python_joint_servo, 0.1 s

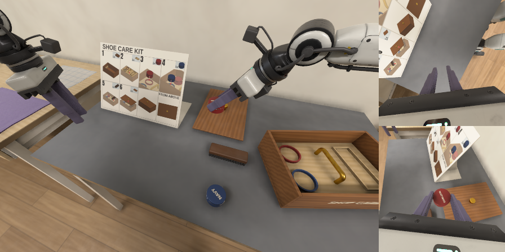R joints 116 47 -111 108 -79 46 8, 536 -90 185, 38 48 -79, 78 -63 0, 54. L joints 110 60 -103 85 -73 89 -52, 502 354 159, 4 -17 -98, -97 -24 1, 30. Torso joints 303. Base. Head 0 46. Camera 151 0 473, 69 0 -72, 0 -100 0
right.servo_j([2.016, 0.815, -1.935, 1.880, -1.376, 0.795, 0.136])
right.gripper.move(0.054)
left.servo_j([1.920, 1.054, -1.797, 1.483, -1.266, 1.562, -0.901])
left.gripper.move(0.030)
torso.move(0.303)
base.move(0.000, 0.000, 0.000)
head.move(0.000, 0.804)

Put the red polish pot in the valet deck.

right.servo_j([2.018, 0.814, -1.935, 1.879, -1.376, 0.796, 0.137])
right.gripper.move(0.044)
left.servo_j([1.921, 1.058, -1.796, 1.487, -1.268, 1.559, -0.899])
base.move(0.000, 0.000, -0.121)
